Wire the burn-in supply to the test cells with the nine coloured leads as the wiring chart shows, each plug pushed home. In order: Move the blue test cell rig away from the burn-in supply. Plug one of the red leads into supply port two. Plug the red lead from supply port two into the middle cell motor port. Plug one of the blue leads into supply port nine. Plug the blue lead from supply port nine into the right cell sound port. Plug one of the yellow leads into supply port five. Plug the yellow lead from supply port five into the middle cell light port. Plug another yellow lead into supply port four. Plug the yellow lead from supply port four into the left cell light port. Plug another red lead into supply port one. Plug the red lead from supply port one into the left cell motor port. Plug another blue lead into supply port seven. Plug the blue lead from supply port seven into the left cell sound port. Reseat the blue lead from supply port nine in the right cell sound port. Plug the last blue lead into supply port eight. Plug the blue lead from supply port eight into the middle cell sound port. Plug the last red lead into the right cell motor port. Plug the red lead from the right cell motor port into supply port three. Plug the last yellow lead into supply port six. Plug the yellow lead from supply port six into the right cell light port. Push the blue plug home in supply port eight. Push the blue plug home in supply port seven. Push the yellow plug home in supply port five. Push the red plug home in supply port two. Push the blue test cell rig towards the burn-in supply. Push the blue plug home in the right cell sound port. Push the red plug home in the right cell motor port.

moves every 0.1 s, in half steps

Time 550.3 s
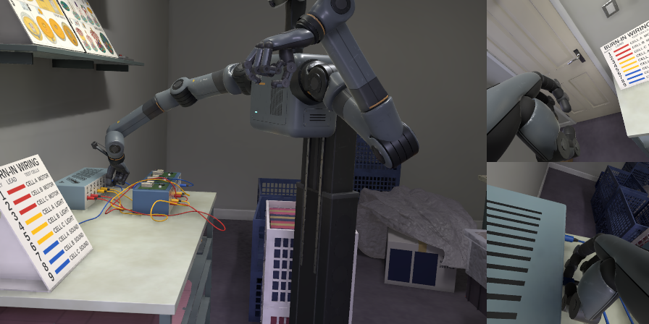C509 R369611767469595495535516592000t515537606i525556609m506545563r486543556e445510740 L513500521482598493592519535010t518472607i526435609m506456575r487460567e591530551

R499500497498498499500t504510495i499489494
R499500497t499500500i500499500
R499500497t500499500i500501500 L498500499
Rt500498500i500501500
R498502499500500500500t500498499i500501499 L497500501
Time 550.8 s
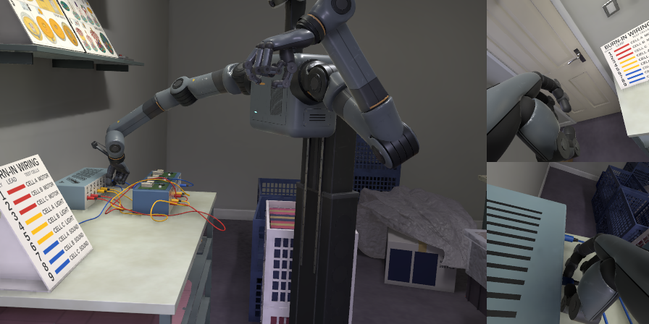C509 R369611767469595495535517592000t515535607i525558610m506545563r486543556e445509741 L513500520482598494592519535010t518472607i526435609m506456575r487460567e592530551

Rt500497500i500502500 L497500501
Rt500497500i500502500
Rt500499500i500502500
hold
hold
R502492501t501496501i501505500m500499504r500499503
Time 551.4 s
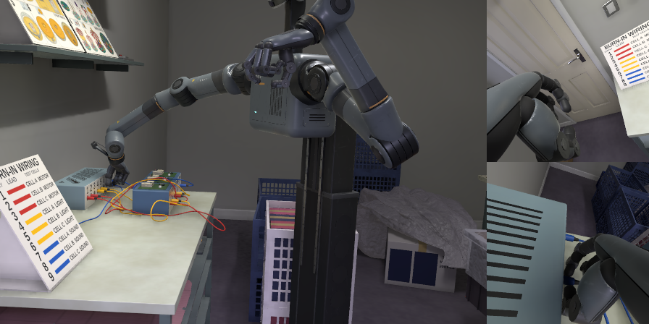C509 R369611767469595495535517592004t515533606i525561609m506545563r486543556e445509741 L513500520482598493592519535010t518472607i526435609m506456575r487460567e591530551

R504474501t501495501m500500506r500499505
R522466500t502495501m500500506r500499505
R550470501i500501500m500500506r500499505
R563476500m500499505r500499505
R563480500m500499504r500499504
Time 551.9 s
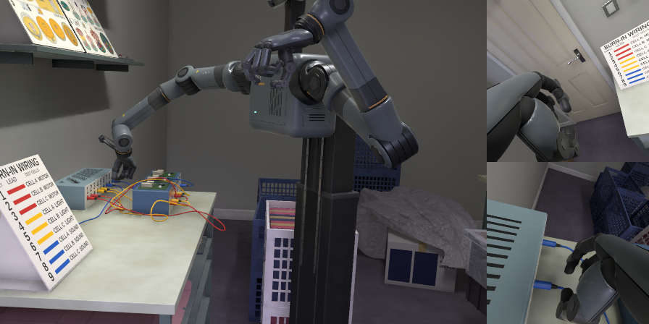C509 R378604767469595495535517592011t517528607i526565609m506544572r487541564e450497750 L513500521482598494592519535010t518472607i526435609m506456575r487460567e591530551

R546486500m500500503r500499503
R520494499
R502500497m500500501
hold
hold
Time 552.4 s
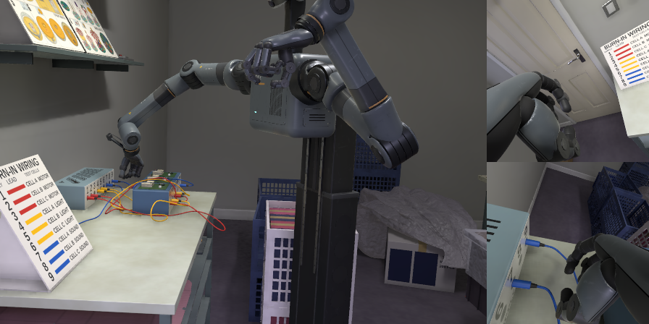C509 R384602767469595495535517592011t517527607i526565609m506544575r487540566e452493753 L513500521482598494592519535010t518472607i526435609m506456575r487460567e591530551

R498472492500496500500
R496442478502492501500
R489424452502484501500
R484424421503476499500
R478436400503468499500
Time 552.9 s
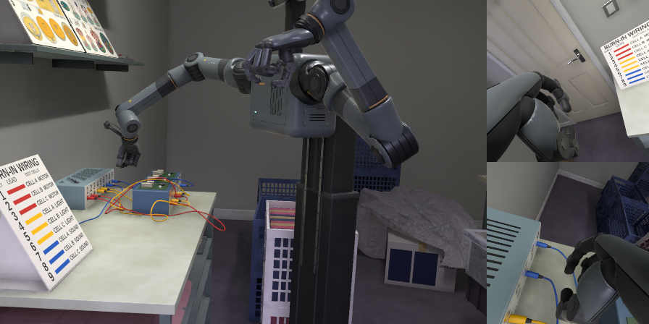C509 R382587756469595492524516596011t517527607i526565609m506544575r487540566e456484755 L513500521482598493592519535010t518472607i526435609m506456575r487460567e591530551

R474452385504464501500
R475468381504462501500
R474476378503462499500
R475482377502462501500e468502466
R476488375503464502500
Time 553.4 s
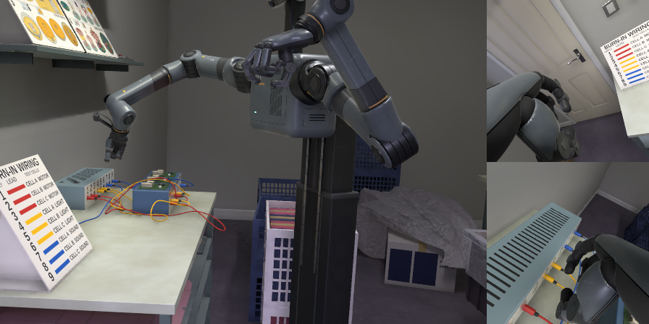C509 R375578724473595485488513598011t517527607i526565609m506544575r487540566e450483750 L513500521482598493592519535010t518472607i526435609m506456575r487460567e591530551

R478496373503464502500
R479502374502462504500
R479506374502462504500
R481512376502464504500
R483520377501464503500
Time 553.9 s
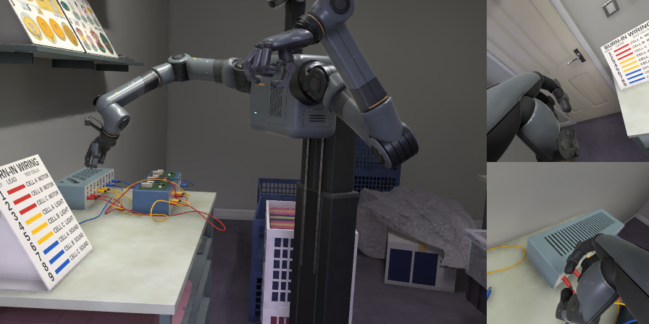C509 R370579689477595478455509589011t517527607i526565609m506544575r487540566e440488736 L513500521482598493592519535010t518472607i526435609m506456575r487460567e591530551

R484528378501464503500
R487540384502468504500
R491554397502472504500e475536423
R492558429501480503500
R496550463499488502500
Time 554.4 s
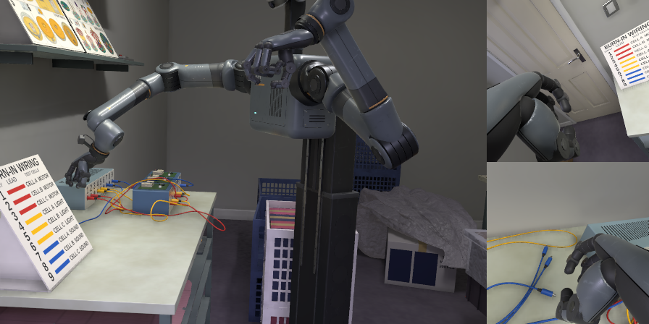C509 R367591660482595474432507573011t517527607i526565609m506544575r487540566e433497717 L513500520482598494592519535010t518472607i526435609m506456575r487460567e591531551

R501532488
hold
hold
R499500502
hold
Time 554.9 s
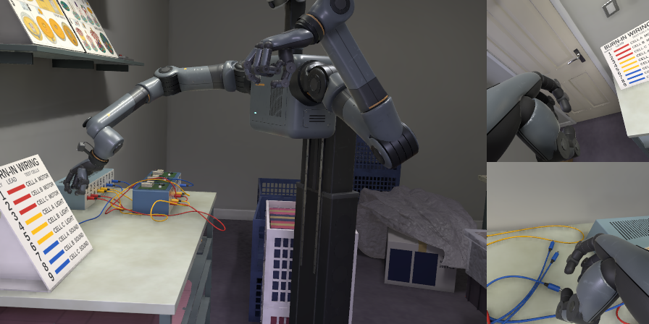C509 R367595658482595473430507571011t517527607i526565609m506544575r487540566e433499715 L513500521482598493592519535010t518472607i526435609m506456575r487460567e591530551

R500502500500498500500
R506514499500488500500
R513530499500476500500
R519552496500466500500
R522568496500460500500
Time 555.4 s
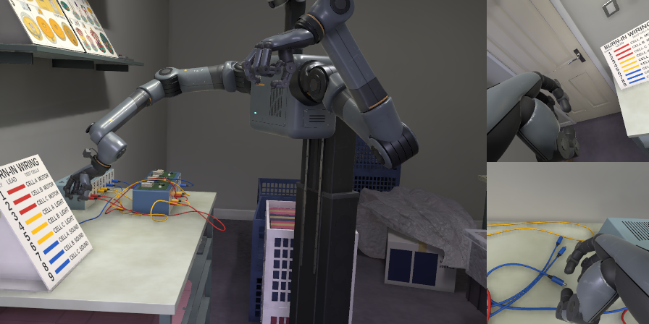C509 R369602658486595471419507559011t517527607i526565609m506544575r487540566e434502716 L513500521482598494592519535010t518472607i526435609m506456575r487460567e591530551

R518568495500470500500
R509554497500484500500
R504530498
R502508501500498500500
hold
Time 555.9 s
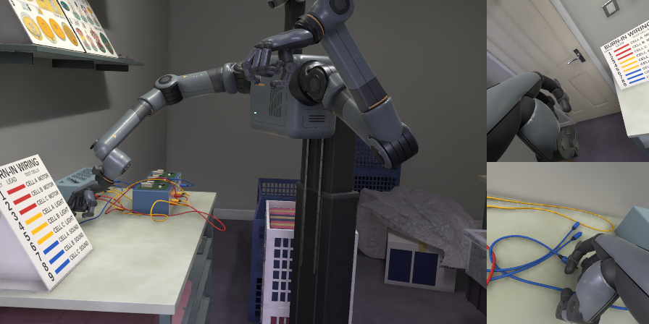C509 R372613657491595469411507546011t517527607i526565609m506544575r487540566e434507715 L513500520482598494592519535010t518472607i526435609m506456575r487460567e591530551

R502500501
R500500500
hold
R498506492t500501500i500499499
R496514478t501505499i500495498m500500498r500500499
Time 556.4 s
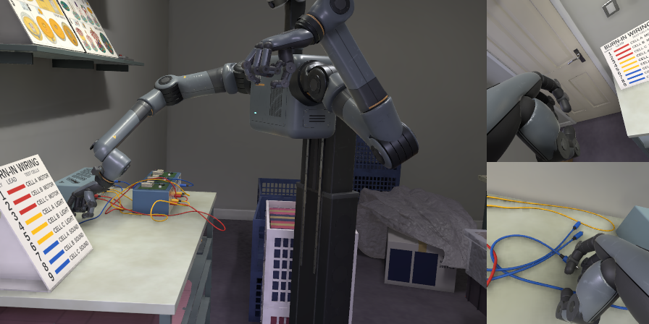C509 R372614656491595469411507546010t517528607i526565609m506544575r487540566e434508714 L513500521482598493592519535010t518472607i526435609m506456575r487460567e591530551

R495520472t500501500i500498500m500500499r500500501
R494524477t501505498i500495498m500500498r500500499
R497522486t500499501i500500501m500500501r500500501
R499518494499500502500t500501499i500498499r500500499
R500512500t500504499i499495499m500500498r500500497
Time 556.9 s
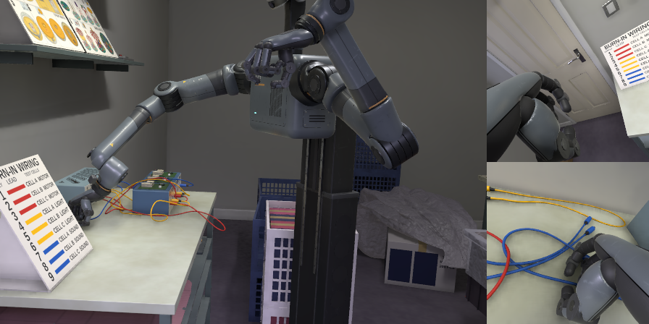C509 R371620651491594468411507546004t518532606i525560608m506544574r487540565e435513708 L513500520482598493592519535010t518472607i526435609m506456575r487460567e591530551

Rt499499501i500502501m500500501r500500501
R500504500r500500501
hold
Rt499496502
Rt500503502i500496501
Rt500503501
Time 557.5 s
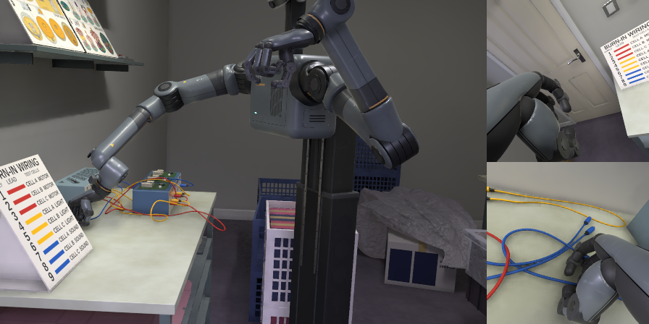C509 R371619651491594469411506546004t517532607i525562609m506544575r487540566e435513708 L513500521482598493592519535010t518472607i526435609m506456575r487460567e591531551

Ri500495500
Rt500503501i500495500
R500506500i500495500
Ri500495500
R501506503t499502501i499495500
